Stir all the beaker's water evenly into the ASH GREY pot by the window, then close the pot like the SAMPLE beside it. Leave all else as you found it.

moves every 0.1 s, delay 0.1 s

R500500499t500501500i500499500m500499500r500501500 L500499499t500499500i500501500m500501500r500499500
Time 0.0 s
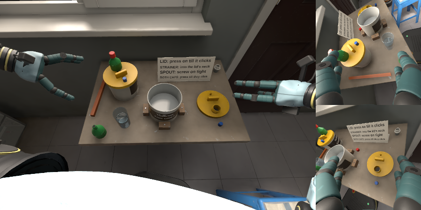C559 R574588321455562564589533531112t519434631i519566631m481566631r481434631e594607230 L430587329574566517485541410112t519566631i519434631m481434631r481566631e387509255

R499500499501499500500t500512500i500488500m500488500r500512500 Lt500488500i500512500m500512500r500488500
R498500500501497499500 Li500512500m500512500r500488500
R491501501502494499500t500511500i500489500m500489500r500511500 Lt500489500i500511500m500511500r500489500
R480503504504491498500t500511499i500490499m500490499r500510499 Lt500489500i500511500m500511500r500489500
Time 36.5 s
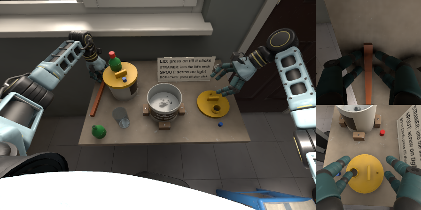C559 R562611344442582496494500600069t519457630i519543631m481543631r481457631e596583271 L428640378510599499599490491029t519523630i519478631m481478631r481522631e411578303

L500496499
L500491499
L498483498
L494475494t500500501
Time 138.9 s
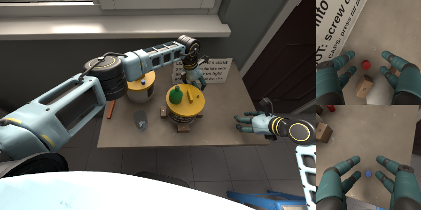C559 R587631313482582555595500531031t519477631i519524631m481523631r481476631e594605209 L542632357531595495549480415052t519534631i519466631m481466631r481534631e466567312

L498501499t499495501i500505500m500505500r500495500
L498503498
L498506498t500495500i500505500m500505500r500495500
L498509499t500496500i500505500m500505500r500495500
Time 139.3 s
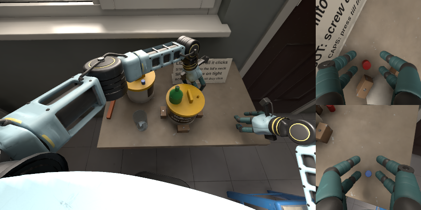C559 R587631313482582555595500531031t519477631i519524631m481523631r481476631e594605209 L542633357531595495549480415043t518529631i519470631m481470631r481530631e466568312

L498513499t500495499i500506499m500507499r500493499
L499515499t500486496i500521494m500521494r500479494
L499514498t500495499i500507498m500507498r500493498
L499511499t500503501i500497501m500496501r500504501
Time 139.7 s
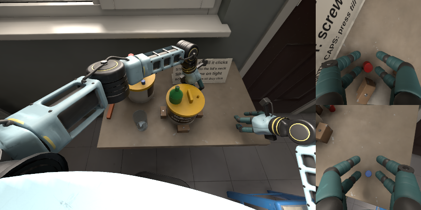C559 R587631313482582555595500531031t519477631i519524631m481523631r481476631e594605209 L542637357531595495549480415022t519520629i519481629m481482629r481518629e468569311

hold
L499503499r500510502
Lr500504501
hold
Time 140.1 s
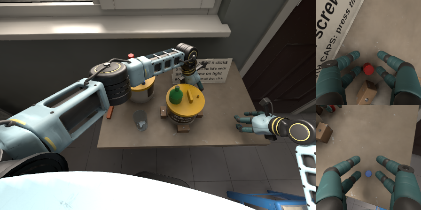C559 R587631313482582555595500531031t519477631i519524631m481523631r481476631e594605209 L542639357531595495549480415035t519525631i519475631m481477630r481526631e469570310

Lm500496501
hold
Lt500495500i500505500m500503501r500495500
hold
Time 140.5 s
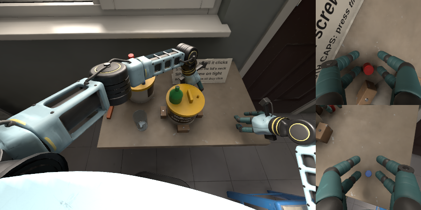C559 R587631313482582555595500531031t519477631i519524631m481523631r481476631e594605209 L542639357531595496549480415035t519525631i519475631m481477630r481527631e469570310

Lt500495500m500504501r500495500
Lt500495500i500505500m500505500r500495500
Lt500496500i500504500r500495500
Lt500498499i500503499m500503499r500496499
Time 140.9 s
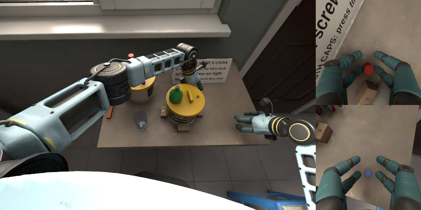C559 R587631313482582555595500531031t519477631i519524631m481523631r481476631e594605209 L542639357531595496549480415021t519518631i519481631m481481631r481520631e469570310

Lt500494498i500510497m500511497r500489497
Lt500489495i500518493m500519492r500481492
R499499499500501500500 Lt500486494i500521490m500524489r500476489
R499498499500503500500 Lt500491496i500514493m500522490r500478490
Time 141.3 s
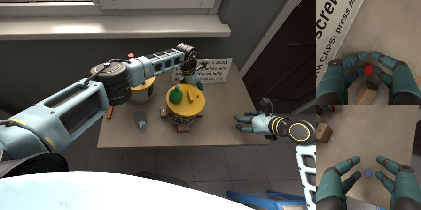C559 R587631313482582555595500531031t519477631i519524631m481523631r481476631e594605209 L542639357531595495549480415001t519510628i519493627m481484630r481517631e469570310

R500497500500508500500 L499496499t500508504i500488505m500500501r500499501
R501498500500513500500 L499489499
R501496500500516500500 L499478500500498499500
R500492500500517500500 L499466502500496499500
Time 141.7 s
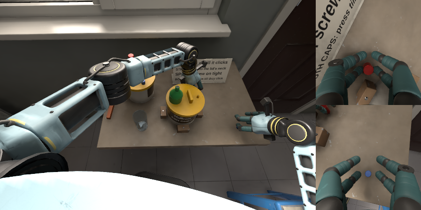C559 R587630313489582556598500519031t519477631i519524631m481523631r481476631e591607209 L542636357531595496549480415013t519515630i519486630m481481632r481518632e467569311

R500493500500515500500 L498456505500492500500
R499501500500510500500 L496450507500487500500m500503499r500497499
R499507499 L490446504500481500500
L480445497500478500500m500504499r500496499
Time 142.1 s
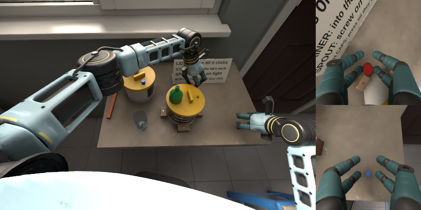C559 R588629313496582557600500506031t519477631i519524631m481523631r481476631e589608209 L542623359531595499558480421016t519516631i519484631m481481632r481518632e464565313

L471445488499477500500
L465446479499478499500m500504499r500496499
L463449472499479500500
L463451466499480500500m500505499
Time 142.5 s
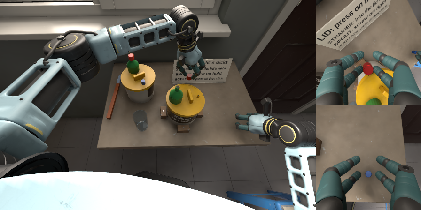C559 R588631313497582557600500505031t519477631i519524631m481523631r481476631e588609209 L533604355531595508577480439016t519516631i519484631m481482632r481518632e449557318

L465455461499480500500
L468457456499480500500r500495498
L473464454499481501500m500506498
L479474455499483501500
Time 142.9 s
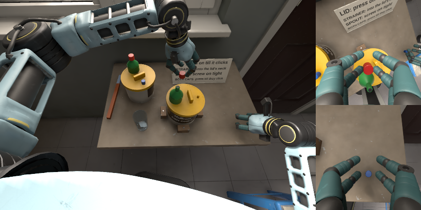C559 R588631313497582557600500505031t519477631i519524631m481523631r481476631e588609209 L520587340529594516590479462016t519516631i519484631m481482632r481517631e431549318

L486486463499486501500
L491498474499491501500m500506498
L495504485499495500500r500494498
L498505493499498500500
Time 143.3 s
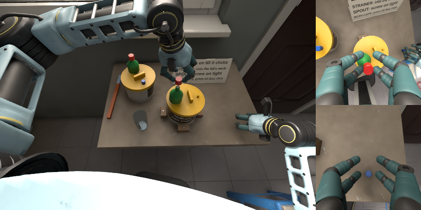C559 R588631313497582557600500505031t519477631i519524631m481523631r481476631e588609209 L516584330526595519594480474016t519516631i519484631m481482632r481518631e427548317

hold
Lm500507497
hold
hold
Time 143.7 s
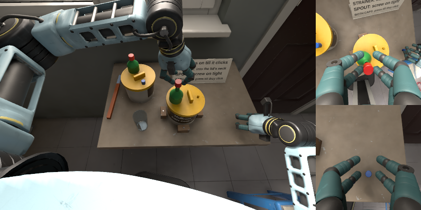C559 R588631313497582557600500505031t519477631i519524631m481523631r481476631e588609209 L516585330526595519595480475016t519516631i519484631m481483631r481518631e427548317

Lr500493498
Lm500507498
L500501499500500501500
L500502500500500503500
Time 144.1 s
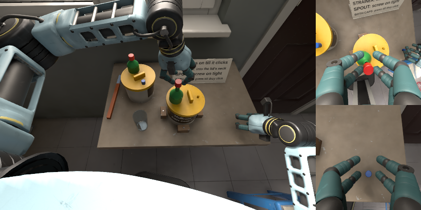C559 R588631313497582557600500505031t519477631i519524631m481523631r481476631e588609209 L516585330526595519595480475016t519516631i519484631m481483631r481518631e427548317

L501505501500500505500r500492498
L501508501500500505500m500508498
L501511500
L500512499
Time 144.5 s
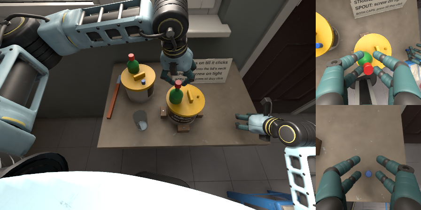C559 R588631313497582557600500505031t519477631i519524631m481523631r481476631e588609209 L517587330521596519595484475016t519516631i519484631m481482631r481517631e430548318

L499511499
L499509499r500492497
L499506499m500509497
hold
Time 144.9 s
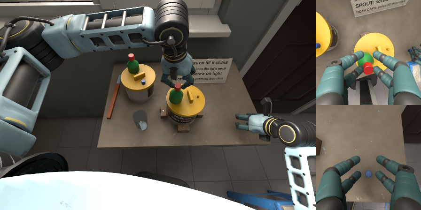C559 R588631313497582557600500505031t519477631i519524631m481523631r481476631e588609209 L517591330520596519596485475016t519516631i519484631m481482631r481517631e430549318

L499501499r500492497
hold
hold
Lt500513501i500487501m500496499r500505499
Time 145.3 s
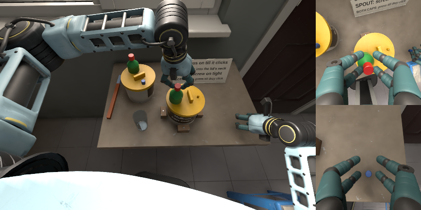C559 R588631313497582557600500505031t519477631i519524631m481523631r481476631e588609209 L517591330520596519596485475016t519516631i519484631m481483631r481517631e430549318

Lt500515500i500485500m500491498r500509499
Li500487500m500489499r500511499
Lm500490500r500510500
Lt500502500m500493501r500507501
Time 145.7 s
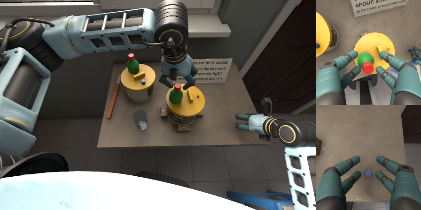C559 R588631313497582557600500505031t519477631i519524631m481523631r481476631e588609209 L517592330520596519596485475044t519530631i519470631m481474630r481526630e430550318

hold
L499496499
L499491499
L497487500
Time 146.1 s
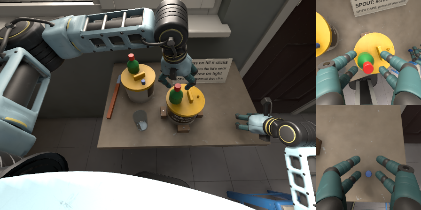C559 R588631313497582557600500505031t519477631i519524631m481523631r481476631e588609209 L517591330520596519596485475046t519531631i519469631m481470631r481531631e430549318

L494488501
L488491503
L480495505
L479500506
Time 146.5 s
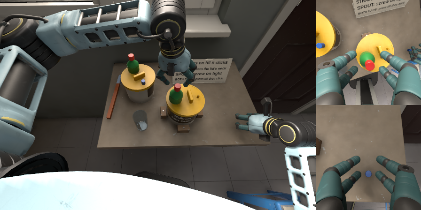C559 R588631313497582557600500505031t519477631i519524631m481523631r481476631e588609209 L513587331520596519596485475046t519531631i519469631m481470631r481531631e427548317

L484504504
L492508502
L497511501
L499512500
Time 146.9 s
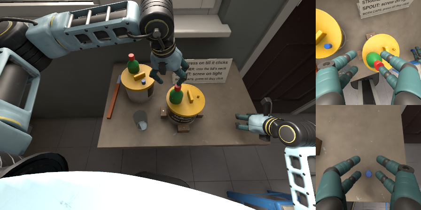C559 R588631313497582557600500505031t519477631i519524631m481523631r481476631e588609209 L510589333520596519596485475046t519531631i519469631m481469631r481531631e423549316

L500512500
L500513500
L500512500500500502500
Lr500498502
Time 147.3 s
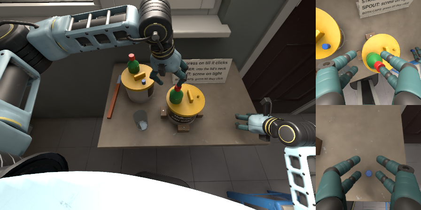C558 R588631314497582557600500505031t519477631i519524631m481523631r481476631e589609210 L510591333522596518595483475046t519531631i519469631m481469631r481533629e423550317

hold
hold
L500511500r500497503
hold
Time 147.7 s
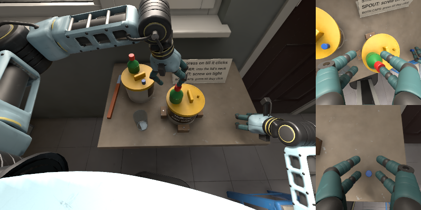C558 R588631314497582557600500505031t519477631i519524631m481523631r481476631e589609210 L510591333523596517595482475046t519531631i519469631m481469631r481532629e423551317

L500512500r500497504
hold
L500513500r500496504
L500514500
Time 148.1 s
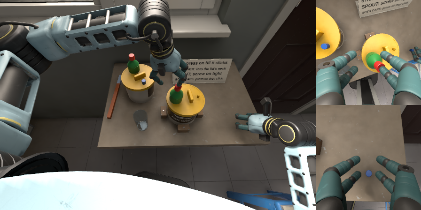C558 R588631314497582557600500505031t519477631i519524631m481523631r481476631e589609210 L510590334523596517595482475046t519531631i519469631m481469631r481532631e423551317

hold
hold
hold
R500506501 L501514500r500495502
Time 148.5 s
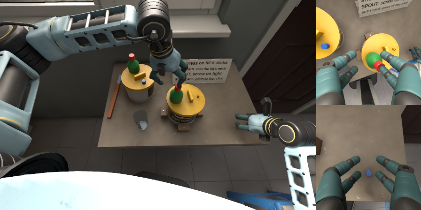C558 R588631314497582557600500505031t519477631i519524631m481523631r481476631e589609210 L510590334524596517595481475046t519531631i519469631m481469631r481532632e423551317

R500512501
R500517500
R500518500500500499500 Lr500495502
R500515500
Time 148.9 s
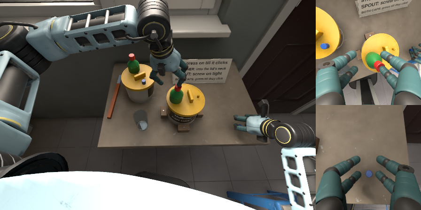C558 R588634314497582557600500505031t519477631i519524631m481523631r481476631e588609209 L510590334524596517595481475046t519531631i519469631m481469631r481532631e423551317

R500511501 Lr500494502
R501507500
hold
hold
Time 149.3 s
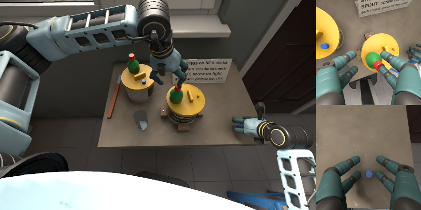C558 R588638314498582558600499505031t519477631i519524631m481523631r481476631e587609208 L510590334524596517595481475046t519531631i519469631m481469631r481532632e423551317

R500501501
Lr500494501
hold
hold
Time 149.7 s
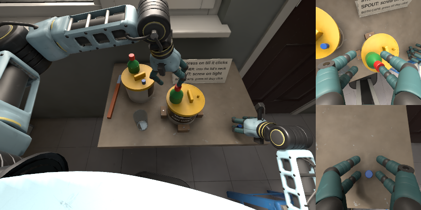C558 R588638314498582558600499505031t519477631i519524631m481523631r481476631e586609208 L510590334524596517595481475046t519531631i519469631m481469631r481531631e423551317

hold
R501501502
hold
hold
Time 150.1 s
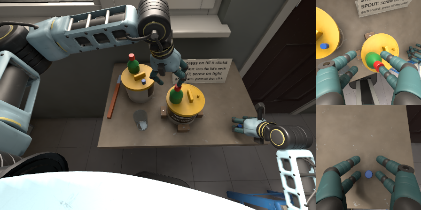C558 R588638314498582558600499505031t519477631i519524631m481523631r481476631e586609208 L510590334523596517595481475046t519531631i519469631m481469631r481531631e423551317

hold
Rt500505500i500494500m500495500r500505500
hold
Rt500505500i500494500m500495500r500505500 Lr500494502
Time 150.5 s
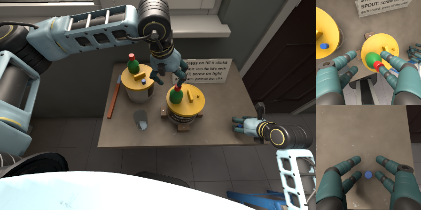C558 R588638314498582558600499505026t519479631i519521631m481521631r481478631e586609208 L510590334523596517595481475046t519531631i519469631m481469631r481531631e423551317

Rt500505500i500494500m500495500r500505500
Rt500504500m500496500r500505500
Rt500504499i500493498m500494498r500506498
Rt500501500i500499500m500498500r500502500
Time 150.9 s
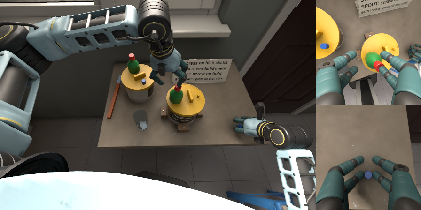C558 R588638314498582558600499505014t519485631i519515631m481516631r481484631e586609208 L510590334523596517595481475046t519531631i519469631m481469631r481531631e423551317

L500509500
R500500501 L499502500
R500495501i500501500r500502500 L496491501
R499487501 L489480502
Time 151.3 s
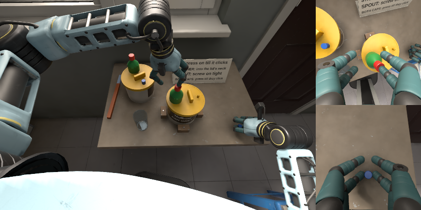C558 R588638314498582557600499505012t519485631i519514631m481515631r481484631e586609208 L510590333522596517595482475046t519531631i519469631m481469631r481531632e423550316

R495476501500498500500m500498500 L473476503
R490467502500496500500 L456479503r500502499
R478463506500490500500r500502500 L448484504r500504498
R468462511500485500500m500498499 L450486505r500505498
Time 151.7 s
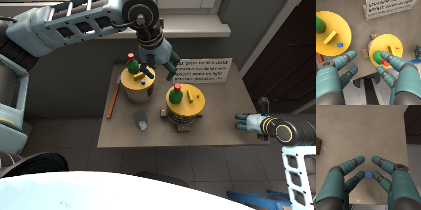C559 R586630314496582557600500508013t519485631i519514631m481515632r481485631e588609209 L500583334520596519596485475046t519531631i519469631m481469631r481527632e417547314

R459465515500481500500 L461490504r500503499
R455467517500479500500 L474493503
R452469517500477501500m500498499r500503499 L486497501
R450468518500477501500
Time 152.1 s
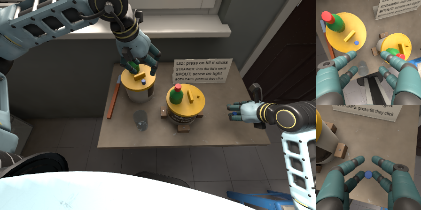C559 R572618320484582555596499529013t519485631i519514631m481515631r481485632e592609221 L488580336520596519596485475046t519531631i519469631m481469631r481531631e406547308

R449467518500477501500
R448467519501477501500m500497499 L499500499
R448467519501477501500r500503499
R450469518500478501500
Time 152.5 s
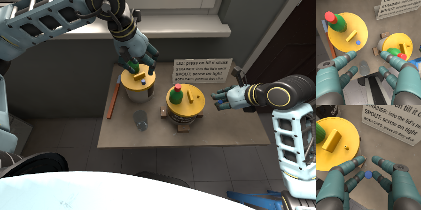C559 R552606327468582548583500556013t519485631i519514631m481515631r481485632e591607243 L487580336520596519596485475046t519531631i519469631m481469631r481531631e405547307

R455475516500480500500
R462483513500483500500
R474493509501488501500r500503498
R484502505501493501500
